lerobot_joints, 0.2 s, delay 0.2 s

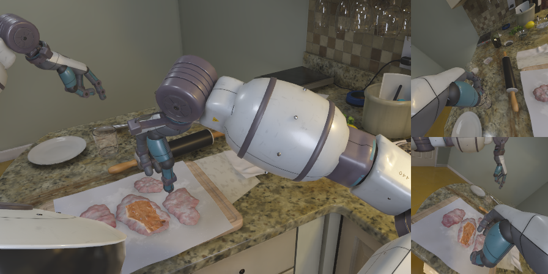R joints 137 38 -64 123 -88 83 -141, 566 27 209, 0 1 -100, 64 77 0, 55, tips 22 20 153, 30 96 154, 6 96 155. L joints 141 58 -72 87 86 -86 14, 814 390 244, -2 2 -100, -97 25 2, 0, tips 44 -96 117, 40 -136 150, 7 -49 80. Torso joints 267. Camera -8 -280 636, 83 29 -47, 29 -95 -6
{"right_j1.pos": 137.0, "right_j2.pos": 38.0, "right_j3.pos": -63.7, "right_j4.pos": 122.8, "right_j5.pos": -87.8, "right_j6.pos": 83.0, "right_j7.pos": -141.2, "right_grip.pos": 46, "right_thumb_x.pos": 21.6, "right_thumb_y.pos": 20.4, "right_thumb_z.pos": 153.4, "right_index_x.pos": 30.0, "right_index_y.pos": 95.8, "right_index_z.pos": 154.4, "right_middle_x.pos": 6.1, "right_middle_y.pos": 96.2, "right_middle_z.pos": 154.7, "left_j1.pos": 140.6, "left_j2.pos": 58.5, "left_j3.pos": -71.6, "left_j4.pos": 86.8, "left_j5.pos": 86.2, "left_j6.pos": -86.2, "left_j7.pos": 13.9, "left_grip.pos": 0, "left_thumb_x.pos": 44.1, "left_thumb_y.pos": -95.5, "left_thumb_z.pos": 117.4, "left_index_x.pos": 40.3, "left_index_y.pos": -136.1, "left_index_z.pos": 149.6, "left_middle_x.pos": 7.4, "left_middle_y.pos": -49.4, "left_middle_z.pos": 80.0, "t1.pos": 267.2}

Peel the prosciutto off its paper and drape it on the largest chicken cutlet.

{"done": true}
